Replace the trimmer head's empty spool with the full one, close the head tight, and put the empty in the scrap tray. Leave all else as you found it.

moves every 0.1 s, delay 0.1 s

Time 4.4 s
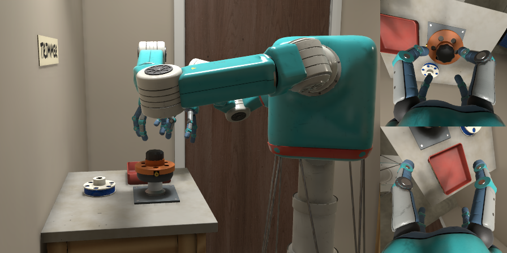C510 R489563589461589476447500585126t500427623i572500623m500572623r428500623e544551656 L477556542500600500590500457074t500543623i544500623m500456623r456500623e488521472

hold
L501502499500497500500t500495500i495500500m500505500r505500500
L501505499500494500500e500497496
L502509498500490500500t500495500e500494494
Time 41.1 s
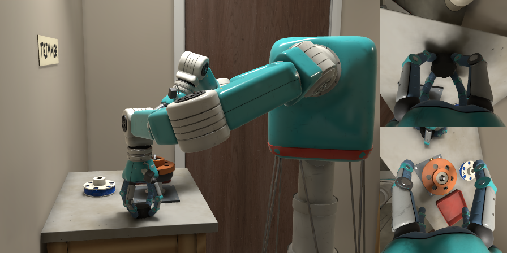C510 R483558545461589476447500585126t500427623i572500623m500572623r428500623e528537621 L472596502500600500458500409041t500527622i528500622m500473622r473500622e506531439

L501498500i476501489r523501489
Li476501490r523501490
L500499500i476501490r523501490
Li476501490r523501490
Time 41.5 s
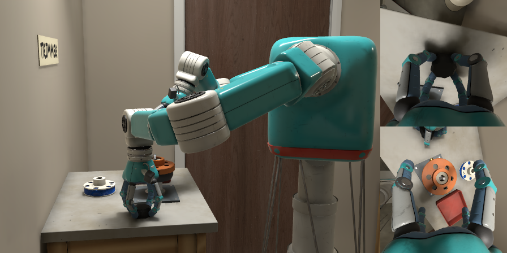C510 R483558545461589476447500585126t500427623i572500623m500572623r428500623e528537621 L472596502500600500458500409041t500527622i528500623m500473622r473500622e506531439

Li476502489r523502490
Li476502489r523502490
Li476502489r523502490
Ri503500499r497500499 Li476502489r523502490
Ri510500495r490500495 Li476502489r523502490
Ri512500494r488500494 Li476502489r523502490
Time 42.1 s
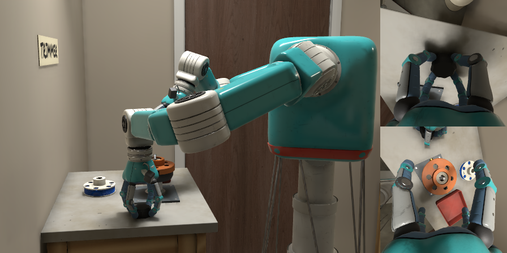C510 R483558545461589476447500585126t500427623i577500621m500572623r423500621e528537621 L472596502500600500458500409041t500527622i528500622m500473622r473500622e506531439

Ri518500489r482500489 Li476502489r523502490
Ri514500490r486500490 Li476502489r523502490
Ri511500492r489500492 Li476502489r523502490
Ri507500494r493500494 Li476502489r523502490
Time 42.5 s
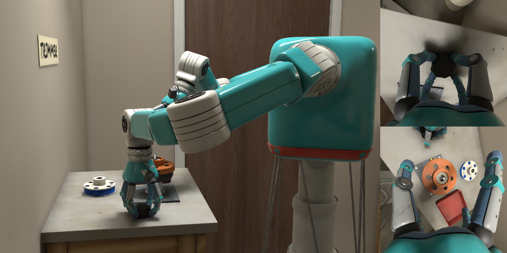C510 R483558545461589476447500585126t500427623i593500611m500572623r407500611e528537621 L472596502500600500458500409041t500527622i528500622m500473622r473500622e506531439

Li476502489r523502490
Rt500503500m500498500 Lt500486494i479502491m500521491r520502491
R499505498t500505500m500495500 L500499500500499500500t500494498i491501497m500509497r509501497
R496512496t500505500 Lt500501500i501500500m500499500r499500500
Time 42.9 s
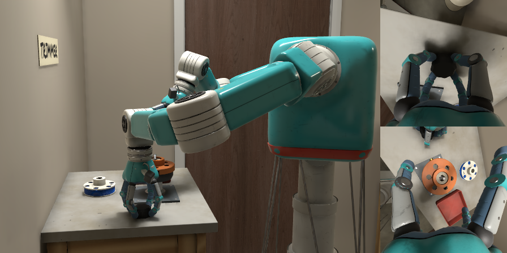C510 R483560544461589476447500585125t500431623i596500608m500569624r404500608e528537621 L472596502500600500458500409042t500528622i528500623m500472623r473500622e506531439

R493521493t500507502i499500501m500490503r501500501 Lt500502500i502500500m500498500r498500500
R491529491t500501500i501500500m500499500r499500500 L501498499t500503500i503500500m500497500r497500500
R492529492t500506501i499500501m500490502r501500501 L501490499500501500500t500504500i503500500m500497500r497500500
R494524494t500513502i496500503m500479502r504500503 L501479500t500508500i508500500m500491500r491500500
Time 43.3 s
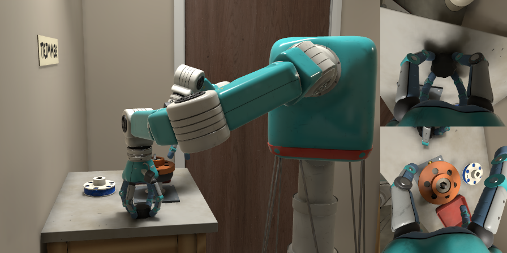C510 R479571542461589476447499585116t500435624i596500608m500564625r404500608e529541618 L472595502500600500458500409048t500531622i531500623m500470623r470500623e506531439

R496518496t500498499i501500500m500503498r499500500 L501467500500505503500
R497514498i501500499r499500499e504508496 L502458500500510506500
R499511499t500490498m500515497 L502454500501513508500t500502500i503500500
Rm500512498 L501455500501514509500
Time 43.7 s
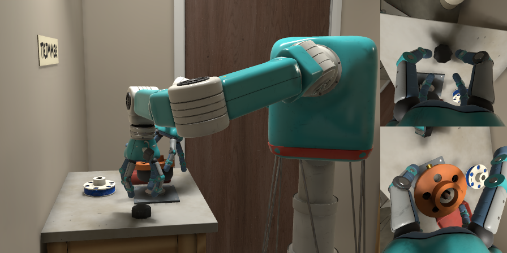C510 R478578540461589477447499585120t500433623i596500609m500566623r404500609e531543616 L472576502490600502445496417062t500538622i538500623m500462623r462500623e507522436

Rt500499499m500504499 L501464500500512507500
Rm500499500 L502474500500508505500
Rm500498500 L502485500500504503500
hold
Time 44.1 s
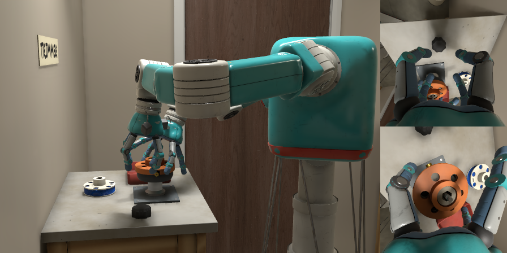C510 R478578540461589476447499585121t500433623i596500608m500568623r404500608e531544617 L472566502483599503437491423063t500538622i538500623m500461623r462500623e508516433

hold
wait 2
Rt500507500m500493500
Rt500512500m500487500
Rt500512500m500488500
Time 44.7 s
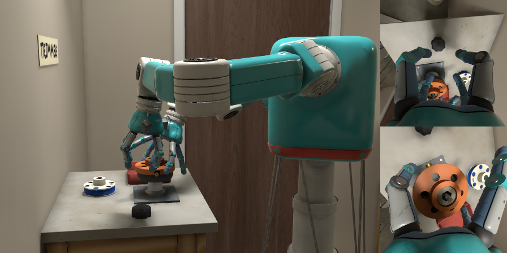C510 R478578540461589476447499585110t500439623i596500608m500562623r404500608e531544617 L472566502484599503437492423063t500538622i538500623m500461623r462500623e508516433

Rt500508500m500495500
Rt500500502i500500501m500492502r500500501
Rt500507502i497500503m500481501r503500503
Rt500515502i495500504m500470500r505500504
Rt500518501i493500506r507500506
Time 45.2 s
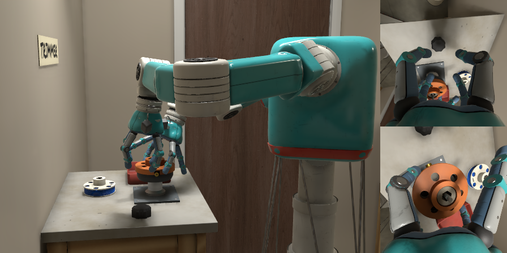C510 R477578541461589476447499585104t500440624i595500610m500557623r405500610e531544617 L472566502484599503437492423063t500538622i538500623m500461623r462500623e508516433

Rt500522500i493500505m500471498r507500505 L500498499
Ri495500503r505500503
Ri496500503r504500502
Ri495500503m500470498r505500503 L501499500
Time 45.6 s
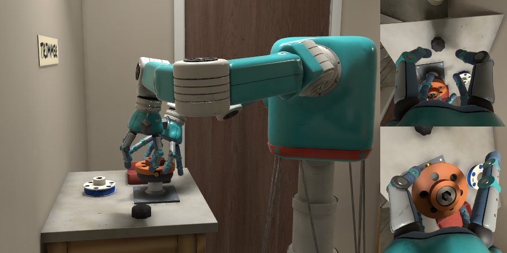C510 R477578540461589476447500585103t500441624i586500616m500557623r414500617e531544617 L472566502484599503437492423063t500538622i538500623m500461623r462500623e508516433

Rt500520500i494500503r506500503
R501496500i497500502r506500503
R501490500i497500502r506500503
R501480499i496500502r505500503
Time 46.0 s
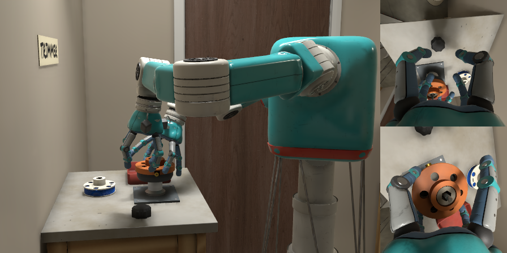C510 R477577540461589476447500585103t500441624i582500619m500557623r420500619e530543617 L472566502484599503437492423063t500538622i538500623m500461623r462500623e508516433

R501470500i498500501r504500502
R502464506 L502497503500501500500
R506466519i499500500e496492516 L502492510500503499500
R510474533e500501528 L503488521499505497500
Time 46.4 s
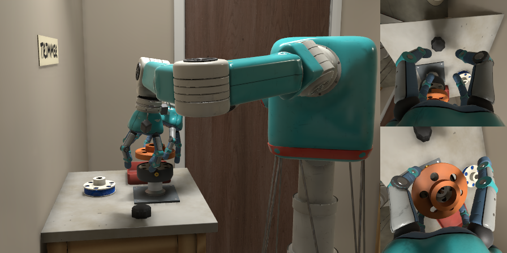C510 R478564542461589476447499585103t500441624i579500620m500557623r424500622e528537620 L472566503484599503436492424063t500538622i538500623m500461623r462500623e506516435

R513489545e505508540 L504485533498506496500
R514499551i498500501m500470497e511513546 L506485542498508495500
R515503553e515514547 L507489546498509495500
R515503552e518513546 L507495547499509495500
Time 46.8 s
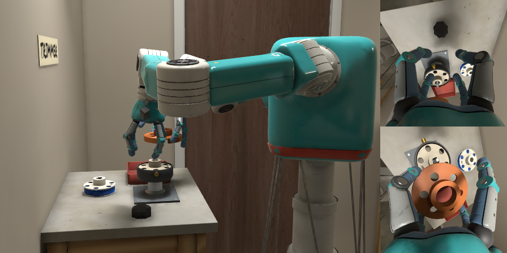C510 R484561565461589476447500585102t500441623i577500621m500556623r425500622e532542639 L474560521492600501426495432063t500538622i538500623m500461623r462500623e495517450

R514502551e521511544 L507498546499509495500
R513502546 L506499540499508495500
R511502535 L505500530499505497500e490493529
R507500522 L503500517499503498500e494488516
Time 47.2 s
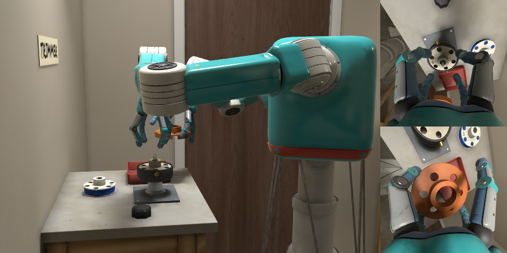C510 R489562584461589476447500585102t500441623i576500622m500556623r425500622e541546656 L477560538499600500419499441063t500538622i538500623m500461623r462500623e489518467

R504499509 L502499508e497493509
L501499503
hold
hold
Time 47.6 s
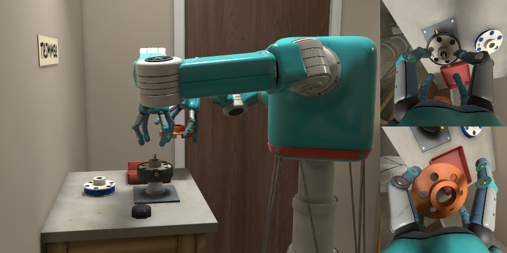C510 R490563588461589476447500585102t500441623i576500622m500556623r425500622e542546658 L477560541500600500418500442063t500538622i538500623m500461623r462500623e488516470

hold
L501506499t500496500i495500500m500505500r504500500
L501515500t500496500
L501523500t500496500
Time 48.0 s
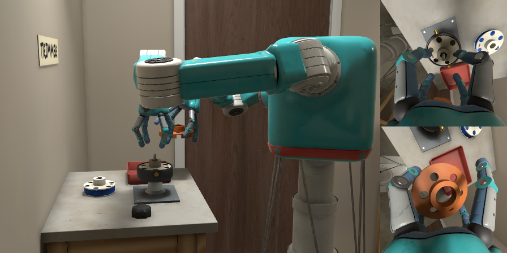C510 R490562588461589476447500585102t500441623i576500622m500556623r425500622e542546658 L477564541500600500418500442058t500535622i535500623m500464623r464500623e488518470

L500526500t500496500i496500500m500505500r504500500
L501524500i496500500m500505500r504500500
L501517499t500496500i496500500r504500500
R501498500 L501508499t500497500i496500500m500504500r504500500
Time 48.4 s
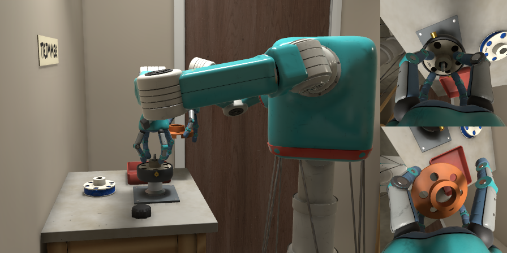C510 R490562588461589476447500585102t500441623i576500622m500556623r425500622e542546658 L477575541500600500418500442048t500531622i531500623m500470623r468500623e489523469

Lt500497500i496500500m500504500r504500500
L501499500t500497500i496500500m500504500r504500500
Lt500497500i496500500m500504500r504500500
Lt500497500i496500500m500504500r504500500
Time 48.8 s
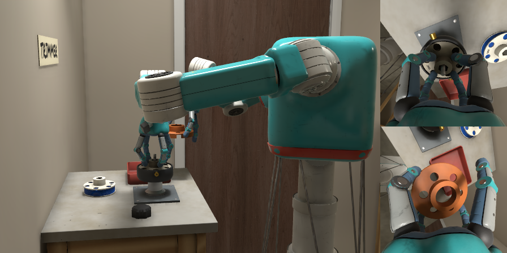C510 R490562588461589476447500585102t500441623i576500622m500556623r425500622e542546658 L477575541500600500418500442040t500527622i526500623m500474623r473500623e489523469

Lt500497500i496500500m500504500r504500500
Lt500497500i496500500m500504500r504500500
Lt500497500i496500500m500504500r504500500
Lt500497500i496500500m500504500r504500500
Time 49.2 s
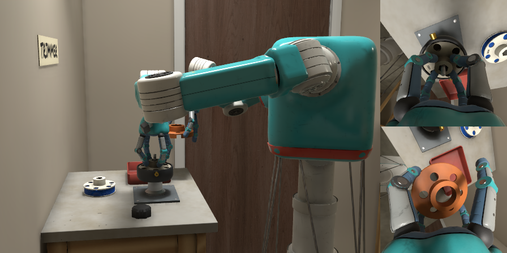C510 R490562588461589476447500585102t500441623i576500622m500556623r425500622e542546658 L477575541500600500418500442033t500524622i523500623m500478623r476500623e489523469

Lt500497501i501500500m500504500r504500500
Lt500497501i501500500m500504500r504500500
Lt500496501m500505500r499500500
Lt500495500m500499500
Lt500496498i494500498m500506497r506500498
